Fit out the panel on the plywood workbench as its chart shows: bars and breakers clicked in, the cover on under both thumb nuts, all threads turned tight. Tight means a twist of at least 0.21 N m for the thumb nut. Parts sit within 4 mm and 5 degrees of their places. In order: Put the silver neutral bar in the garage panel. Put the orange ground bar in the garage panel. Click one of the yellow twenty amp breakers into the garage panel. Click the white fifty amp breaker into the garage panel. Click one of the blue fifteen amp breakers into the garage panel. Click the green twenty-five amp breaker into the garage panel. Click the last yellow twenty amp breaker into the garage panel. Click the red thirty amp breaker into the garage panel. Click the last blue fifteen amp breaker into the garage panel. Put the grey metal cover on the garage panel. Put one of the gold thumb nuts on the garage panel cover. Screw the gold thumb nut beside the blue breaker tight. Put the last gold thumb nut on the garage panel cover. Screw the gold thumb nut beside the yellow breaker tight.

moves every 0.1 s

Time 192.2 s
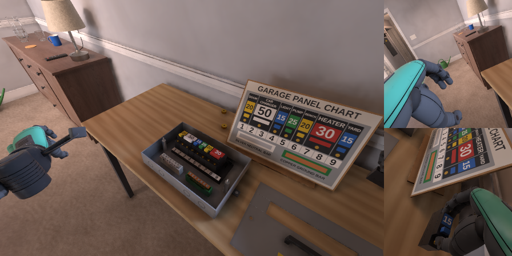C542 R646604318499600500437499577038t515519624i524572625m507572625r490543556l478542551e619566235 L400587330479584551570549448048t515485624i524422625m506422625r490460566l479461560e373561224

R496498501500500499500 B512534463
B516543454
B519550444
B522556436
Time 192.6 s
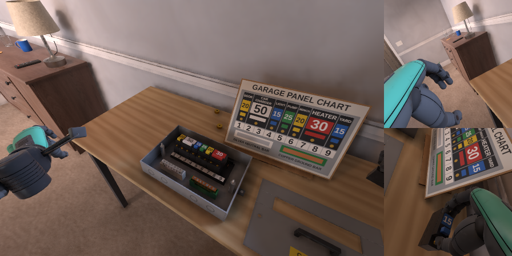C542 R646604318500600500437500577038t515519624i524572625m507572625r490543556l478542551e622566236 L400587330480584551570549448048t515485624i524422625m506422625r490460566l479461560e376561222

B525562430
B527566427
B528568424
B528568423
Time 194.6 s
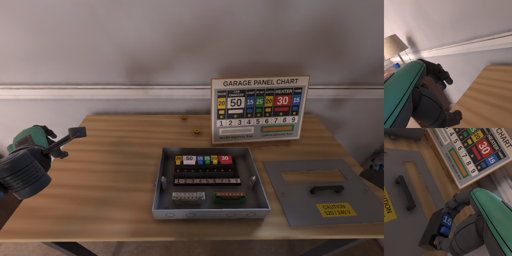C542 R640603320504600507440497580038t515519624i524572625m507572625r490543556l478542551e617570229 L400588330480584551570548448048t515485624i524422625m506422625r490460566l479461560e374561225

R451498507514509492500
R441497509517511491500
R434497511517511494500
R431496512515511498500
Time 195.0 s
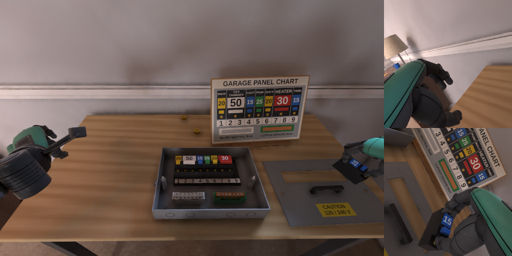C542 R617602324517595526451485586038t515519624i524572625m507572625r490543556l478542551e606583216 L400588330480584551570549448048t515485624i524422625m506422625r490460566l479461560e373561226

R430497513513510503500
R431498513511510506500
R433498514507510509500
R434498514503510510500
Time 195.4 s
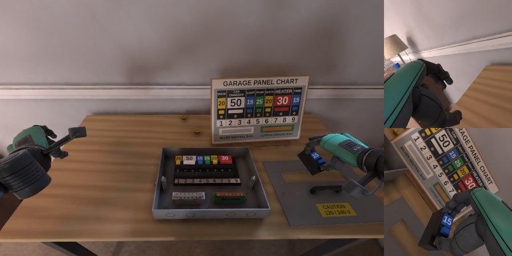C542 R590601330514593535466471590038t515519624i524572625m507572625r490543556l478542551e595592213 L400588330480584551570549448048t515485624i524422625m506422625r490460566l479461560e373561226

R434498515499510511500
R434498515495510512500e477521537
R435499516490511511500e476519553
R435501517485512509500e474515565
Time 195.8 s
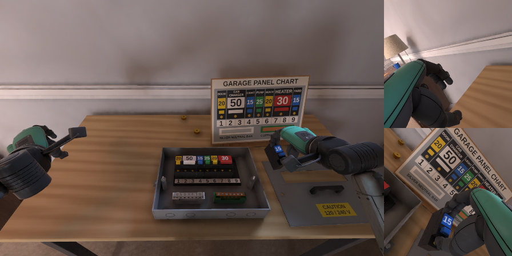C542 R563600336505597525484477596038t515519624i524572625m507572625r490543556l478542551e586600227 L400588330480584551570549448048t515485624i524422625m506422625r490460566l479461560e373561226

R436504518480512507500e469508573
R441507517480511506500e465502568
R458518512485508503500
R478528505492504502500
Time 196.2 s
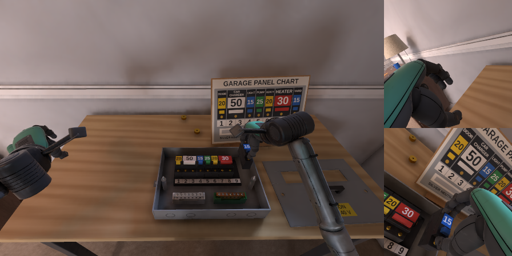C542 R542605340501600500498500600038t515519624i524572625m507572625r490543556l478542551e574602250 L401588330480584551570548448048t515485624i524422625m506422625r490460566l479461560e374561225

R493527501497501501500
R499519499
R500510500t504529492m499485495
R500505500
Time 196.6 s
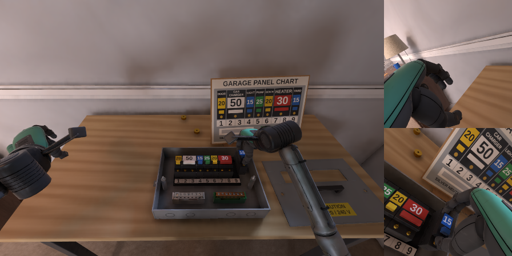C542 R541612341500600499499501600038t516519624i524572625m507572625r490543556l478542551e572603249 L400587330480584551570549448048t515485624i524422625m506422625r490460566l479461560e373561226

hold
hold
hold
R497502500500499500500t502533490i498482496m499484494
R492503500500498499500t502534489i497482495
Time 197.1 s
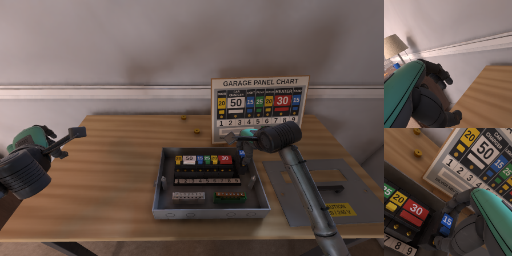C542 R541612341500600499499501600038t517519624i524572625m506571625r490543556l478542551e573604248 L400588330480584551570548448048t515485624i524422625m506422625r490460566l479461560e373561226

R489504500500498499500
R490505501500498499500t502533490i498482495
R494506500
R498505500
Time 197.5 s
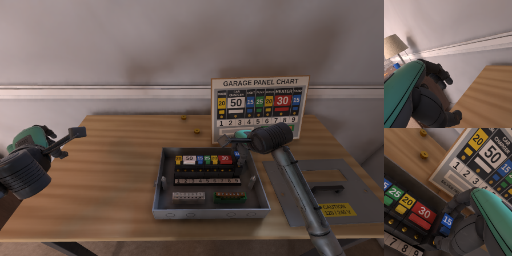C542 R537614341502600499496501600038t516519624i523572625m506571625r490543556l478542551e571604249 L400588330480584551570548448048t515485624i524422625m506422625r490460566l479461560e374561226

R500505500t502530491i499483496m500485495
R500506500t501529492i499484496m500486495
R500507500t501528492i499485496
R500508500t501527492m500487495
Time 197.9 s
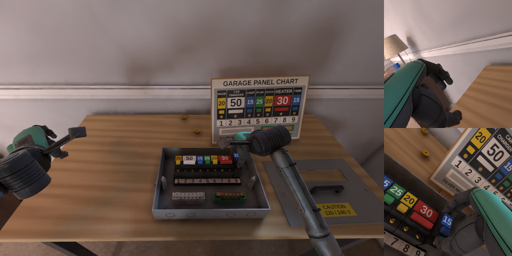C542 R537616341501600499496501600038t516519624i524572626m506572625r490543556l478542551e571604248 L400588330480584551570548448048t515485624i524422625m506422625r490460566l479461560e373561226

R500509500t501526493
R500511499t501527493i498486497
R501513499t502531491i498485496m499486495
R501515500
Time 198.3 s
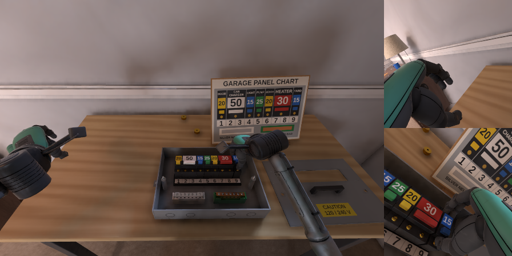C542 R537619341501600500496500600038t515518624i524571625m507571625r490543556l478542551e572604246 L400588330480584551570548448048t515485624i524422625m506422625r490460566l479461560e373561226

R501518500t502532491i498484496m499485495
R501522500t503534490i498483496m499484495
R501522500t503535489m499484494
Ri498482495
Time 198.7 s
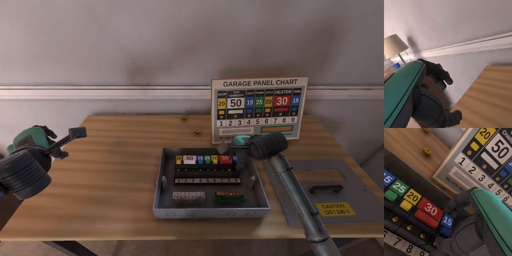C542 R537620342501600500496500600038t515518624i523571625m506571625r490543556l478542551e572605247 L401588330480584551570549448048t515485624i524422625m506422625r490460566l479461560e374561227

R502522500
R502521500
R502515500t504537489m499484494
R502508500t504538488i499482495
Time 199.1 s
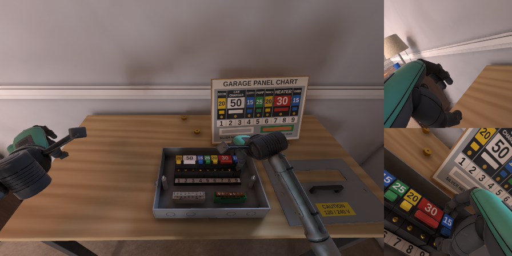C542 R537620342500600500496500600038t515517624i523571625m506570625r490543556l478542551e572604247 L401588330480584551570549448048t515485624i524422625m506422625r490460566l479461560e374561227

R502502500
R502497499
R501496499t503537489m500484494
hold
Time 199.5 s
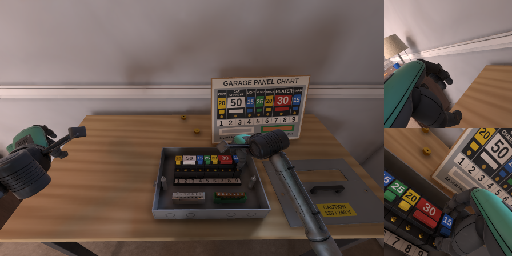C542 R537618341501600499496501600038t515518624i524570625m506571625r490543556l478542551e572604246 L400587330480584551570548448048t515485624i524422625m506422625r490460566l479461560e373560225

Rt503534490i498483495m500484494
Rt502532491i498484496m499485495
Rt502530492i498485496m499486495
R501500500t502528493i498486497m499487496
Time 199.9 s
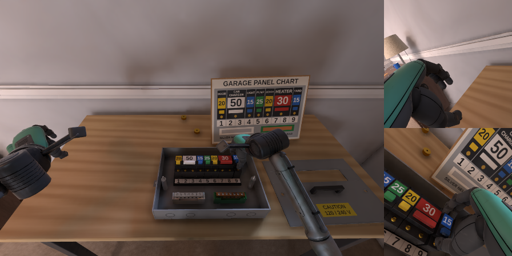C542 R537618341501600499496501600038t515518624i524571625m506571625r490543556l478542551e572604247 L400587330480584551570549448048t515485624i524422625m506422625r490460566l479461560e373561226

R500499500
R500498500t502527494i498487497m499488496
hold
hold
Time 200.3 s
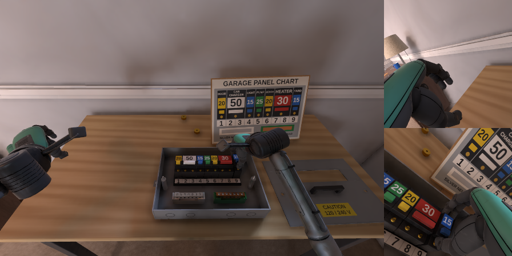C542 R537617341501600499496501600038t515518624i524571625m506571625r490543556l478542551e571604247 L400588330480584551570548448048t515485624i524422625m506422625r490460566l479461560e373561226

hold
R500496500500501498500t502528493i498486496m500487495
R499492500500502498500t503529492i498485496m500486495
R499494500t503530492
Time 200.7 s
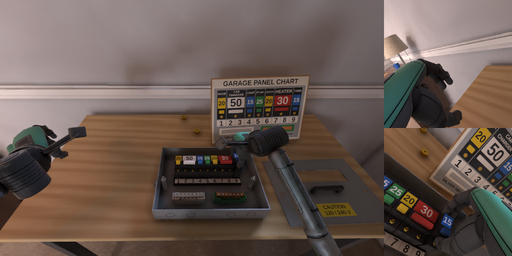C542 R537615341503600499497501600038t515518624i523571625m506571625r490543556l478542551e571604248 L400588330480584551570548448048t515485624i524422625m506422625r490460566l479461560e373561226

R500501500t503532491i499484496m500485495
R500506500
R500508500
R500509500
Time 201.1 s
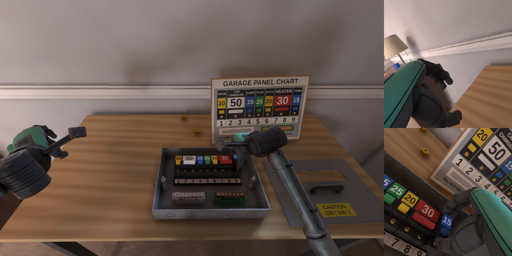C542 R537617341503600499497501600038t515518624i524571625m507571625r490543556l478542551e571604248 L400588330480584551570548448048t515485624i524422625m506422625r490460566l479461560e373561226

R500510500
R500512500t503531492i498485496
R500515500
R501518500t503530492m499486495
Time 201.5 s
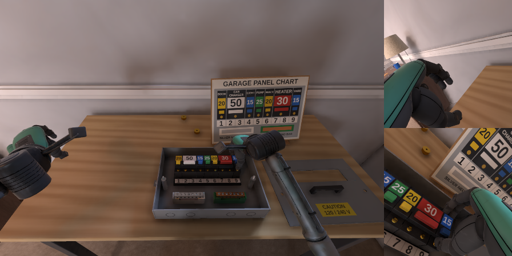C542 R537619342503600500497500600038t515517624i524570625m507570625r490543556l478542551e571604248 L400587330480584551570549448048t515485624i524422625m506422625r490460566l479461560e374561226

R501522500
R501524500499500499500t502529492i498486496m499487495
R501525500t503532491i498485496m499486495
R501526499t503536489i498483495m499484494
Rt504540487i498482495m499483493
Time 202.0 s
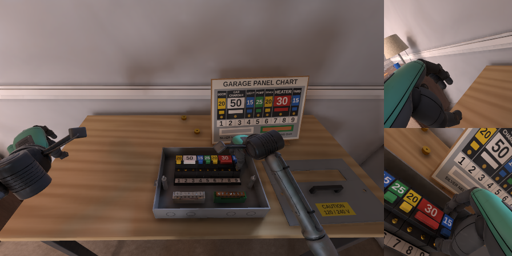C542 R537620343503600500497500600038t515517624i523570625m506570625r490543556l478542551e571604249 L401588330480584551570549448048t515485624i524422625m506422625r490460566l479461560e374561227

Rt504542487i498480495m499482493
hold
Rt504541487
Rt504539489i498482495m500484494
Rt504536490i498484495m500485494
R502521499t503533491i499485496m500486495
R502513499t503532492m499487495
R501505499i499486496
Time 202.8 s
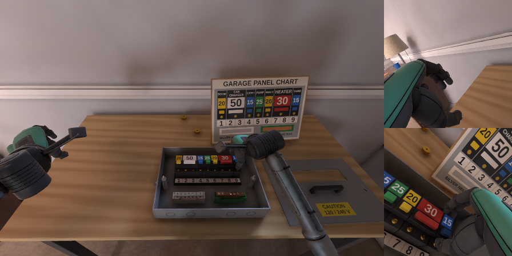C542 R537620342503600500498500600038t515517624i524570625m507570625r490543556l478542551e571604248 L401588330480584551570549448048t515485624i524422625m506422625r490460566l479461560e374561227

R501499499
R501497498
R501497499
hold
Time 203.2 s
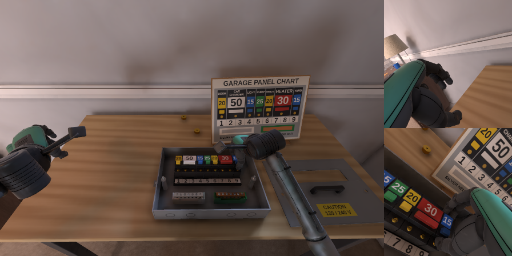C542 R537619341504600499497501600038t515518624i524571625m506571625r490543556l478542551e571604247 L400587330480584551570548448048t515485624i524422625m506422625r490460566l479461560e373560225

Ri498484496m500485495
hold
Rt501524495i498488497m499488496
Rt500508499i499496499m499496499
Rt500499500i500501500m499500500
R501493500t500499500m500501500
R502487499501500500500t500499500i500502500m500502500
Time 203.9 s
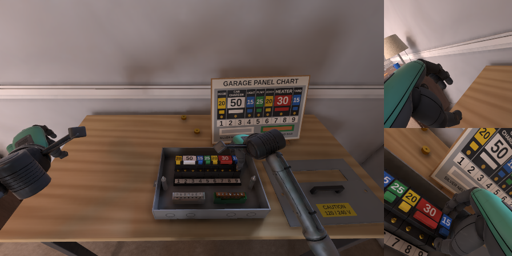C542 R537618341504600500497501600042t516515624i524572625m506572626r490543556l478542551e571604247 L400587330480584551570548448048t515485624i524422625m506422625r490460566l479461560e373561225

R508480496504500500500t500499500i500502500m500502500
R518477493509500500500t500496500i500505500m500506500r500499502l500499501
R536484486517499500500t500498500r500497503
R552493481524499500500t499500500i500503500m500503499r500498506l501498505
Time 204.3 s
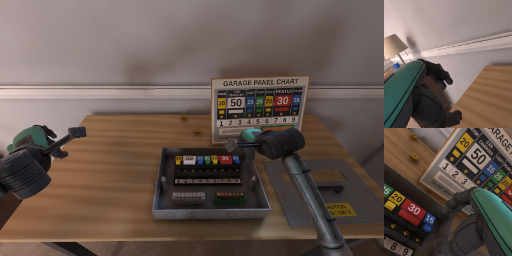C542 R544609339504599512497488599049t516513624i524577625m506578626r490541558l478541551e577604241 L401588330480584551570548448048t515485624i524422625m506422625r490460566l479461560e374561225

R562502477523499499500t500502500r500499504l501499503
R564506478518499497500r500500503l501499505
R565510480511499496500r500500502l500499504
R565512482505499497500t500501500r500500502l500499504
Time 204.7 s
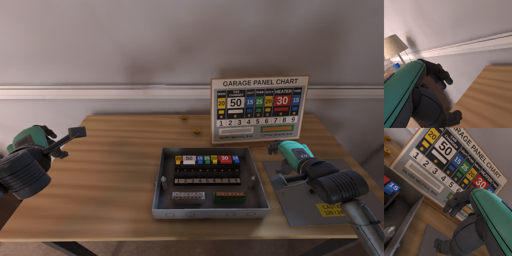C542 R569610332506593537495463593048t515515624i524578625m506578625r490540562l479539557e589596212 L400587330480584551570549448048t515485624i524422625m506422625r490460566l479461560e373561226

R566511483r500500502l500500502
R566510483497500500500r500500502
R565510483494499502500r500500502
R562511484492499504500
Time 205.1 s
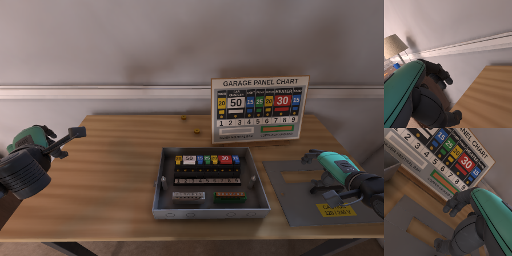C542 R596614325505594535494465594048t515515624i524578625m506578625r490540565l478539559e602581201 L400588330480584551570548448048t515485624i524422625m506422625r490460566l479461560e373560226

R553512487492499505500
R541512491493500505500
R524513494
R511513497498500502500
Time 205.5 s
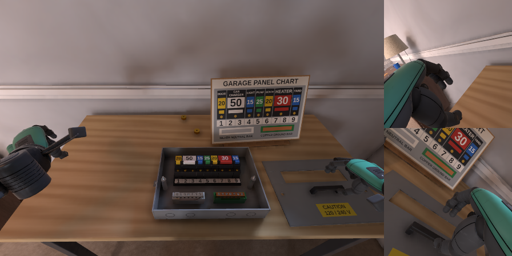C542 R613618320499596527495473596048t515515624i524578625m506578625r490540566l478539559e610569201 L400588330480584551570549448048t515485624i524422625m506422625r490460566l479461560e373561226

hold
R501504500
hold
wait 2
R498512501500501500500t500505500i500495500m500495500
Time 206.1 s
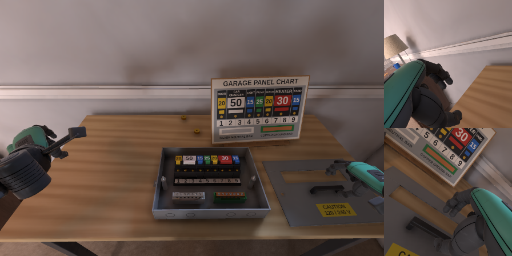C542 R614620320498596526495474596048t515515624i524578625m506578625r490540566l478539559e610569201 L400588330480584551570549448048t515485624i524422625m506422625r490460566l479461560e373561226

R497523502
R498527501500501499500t500505500i500495500m500496500
R500522501500501499500t500504500i500495500m500496500
R500513500t499504500i500495500m500496500
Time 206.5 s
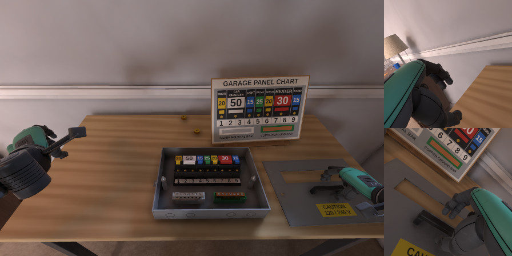C542 R613629320499597526496474596036t516521625i524571625m506572625r490540566l478539559e609572203 L400588330480584551570548448048t515485624i524422625m506422625r490460566l479461560e373561226

R500506500t499504500i500495500m500496500
Rt500505500i500495500m500496500
Rt500505500i500495500m500496500
Rt500505500i500495500m500496500
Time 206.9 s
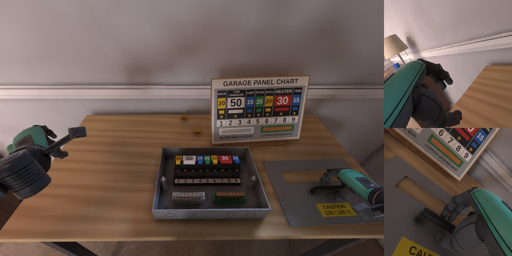C542 R613630320499597526496474596025t515526625i524565625m506567625r490540566l478539559e609573203 L400588330480584551570548448048t515485624i524422625m506422625r490460566l479461560e373561226

R500501501t500505500i500495500m500496500
Rt500505500i500495500m500496500
Rt500505500i500495500m500496500
Rt500500499i500494500m500496500
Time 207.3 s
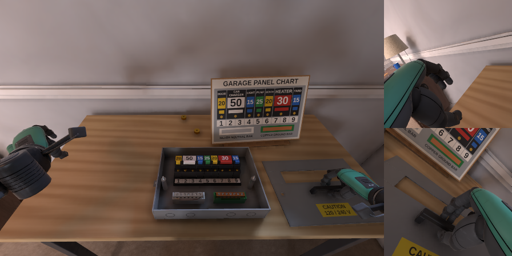C542 R613630320499597526496474596014t515531625i524559626m506562625r490540566l478539559e609573203 L400588330480584551570548448048t515485624i524422625m506422625r490460566l479461560e373561226

Ri500494500m500496501
R500501501i499499499m500496500
Ri499500499m500495500
Rm500494499
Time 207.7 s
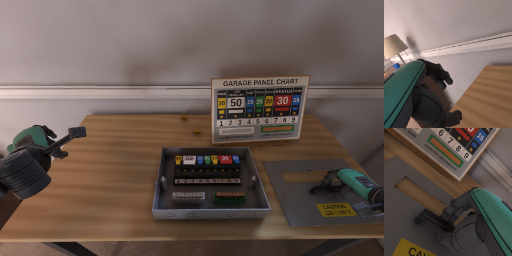C542 R613630321499597526496474596013t515529624i524557626m506557626r490540566l478539559e609573203 L400588330480584551570548448048t515485624i524422625m506422625r490460566l479461560e373561226

Rt500501500i500499499m500499499
Rt501509498i499495498m500497497r500500499
Rt502518495i498491497m499493496r500500497l501500497
Rt502523492i498489496m499489495
Rt502521493r500500497
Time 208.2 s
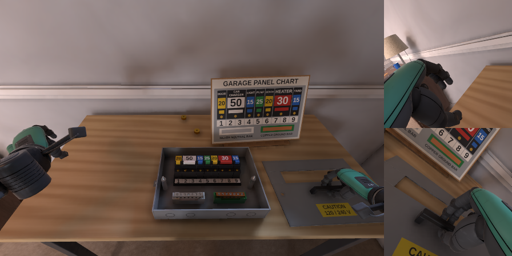C542 R613630321499597526496474596009t515532624i524556625m506556625r490540562l479539557e609573203 L400588330480584551570548448048t515485624i524422625m506422625r490460566l479461560e373561226

Rt502521493i498489496r500500497l500500498
Rl500500498
Rr500500497l500501498
hold
Rr500501497l500501498
hold
R500500500
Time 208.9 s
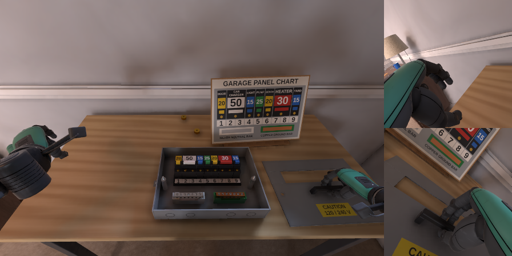C542 R613630321499597526496474596009t515532624i524555625m506556625r490541557l478541553e609573203 L400588330480584551570548448048t515485624i524422625m506422625r490460566l479461560e373561226

R500495500r500501499l500501498
R500488500
R500475500
R499463500r499501499
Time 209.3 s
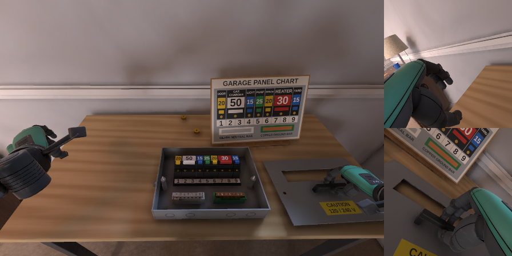C542 R613624320499597526497474597009t515531624i524556625m506556625r490542557l478542551e609572202 L400587330480584551570549448048t515485624i524422625m506422625r490460566l479461560e373561225

R498453499
R496450500
R486456505
R473466511
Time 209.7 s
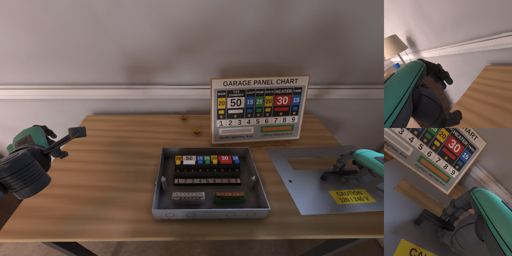C542 R610607322499597526497474597009t515531624i524556625m506556625r490542556l478542551e610569202 L400587330480584551570549448048t515485624i524422625m506422625r490460566l479461560e373561226

R461477516
R456484517
R453490516e509501524
R453492514
